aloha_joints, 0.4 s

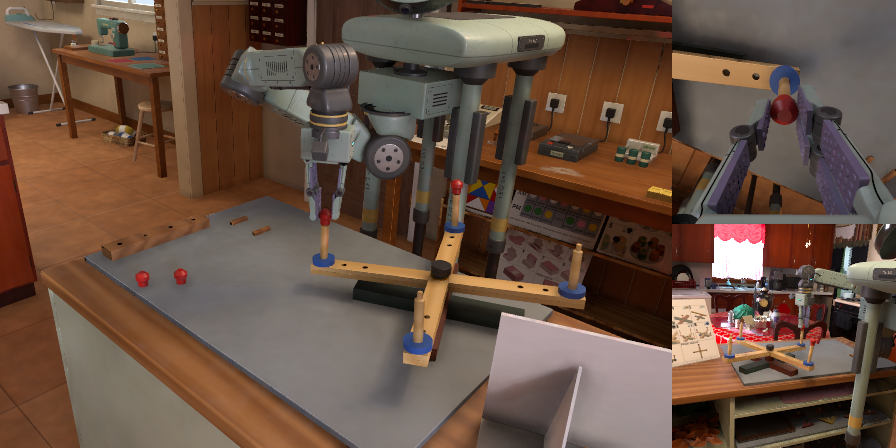R joints 39 116 -67 112 -57 99 45, 576 168 177, 0 0 -100, 59 -80 0, 23. Torso joints 618. Base. Camera 1207 828 556, -64 -65 -41, -72 69 4
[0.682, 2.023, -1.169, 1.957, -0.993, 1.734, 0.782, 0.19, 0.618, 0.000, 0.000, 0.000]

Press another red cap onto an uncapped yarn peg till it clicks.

[0.683, 2.020, -1.173, 1.963, -0.996, 1.729, 0.783, 0.00, 0.618, 0.000, 0.000, 0.000]
